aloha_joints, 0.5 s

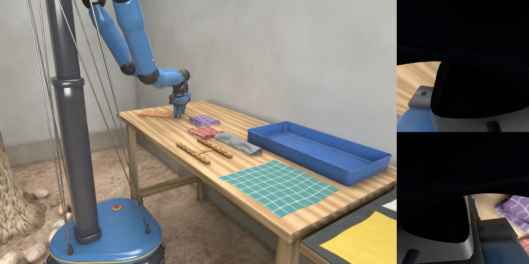R joints -34 18 68 5 -85 -12, 456 57 14, -3 7 -100, 72 -69 -8, 15. L joints -12 19 67 -2 -89 -122, 522 128 14, -6 5 -100, -71 70 7, 16. Torso joints 766. Base. Camera -331 -1378 478, 52 79 -32, 84 -54 1
[-0.210, 0.325, 1.171, -0.031, -1.562, -2.137, 0.18, -0.591, 0.316, 1.181, 0.080, -1.484, -0.214, 0.16, 0.766, 0.000, 0.000, 0.000]

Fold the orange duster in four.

[-0.207, 0.313, 1.185, -0.038, -1.570, -2.140, 0.06, -0.605, 0.316, 1.171, 0.091, -1.480, -0.202, 0.06, 0.765, 0.000, 0.000, 0.000]
